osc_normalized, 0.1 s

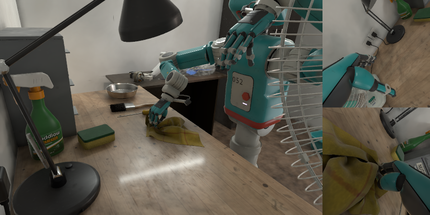R 351 -88 10, 0 0 -100, 98 22 0, 0, tips 14 45 71, 15 48 83, 3 39 79, -8 39 81, -18 40 72. L 356 206 279, 0 0 -100, -100 0 0, 63, tips 10 8 81, 14 -69 82, 3 -70 83, -8 -70 80, -19 -69 68. Camera 662 482 353, -45 -81 -39, -88 47 3

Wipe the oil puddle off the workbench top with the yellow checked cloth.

[0.012, 0.098, 0.001, 0.000, 0.000, 0.000, 1.00, 0.000, 0.000, 0.000, 0.000, 0.000, 0.000, 0.000, 0.000, 0.000, 0.000, 0.000, 0.000, 0.000, 0.000, 0.000, 0.001, 0.002, 0.000, 0.000, 0.000, 0.000, -1.00, 0.000, 0.000, 0.000, 0.000, 0.000, 0.000, 0.000, 0.000, 0.000, 0.000, 0.000, 0.000, 0.000, 0.000, 0.000]
